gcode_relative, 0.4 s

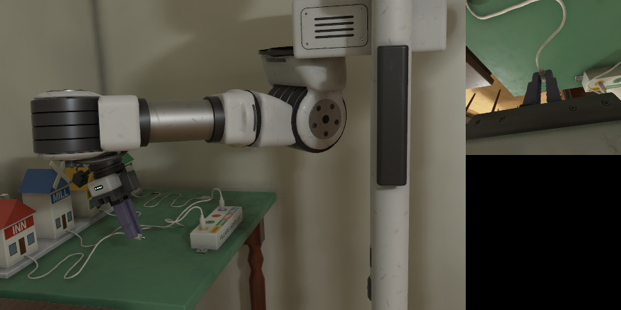R 595 -100 874, -31 5 -95, -6 -100 -3, 10. Base. Camera 140 904 1251, 23 -95 -21, -97 -22 -6

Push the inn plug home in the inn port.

G91 G1 X-29.6 Y-54.3 Z46.3 A0.9 B-21.5 C1.7 S0.3
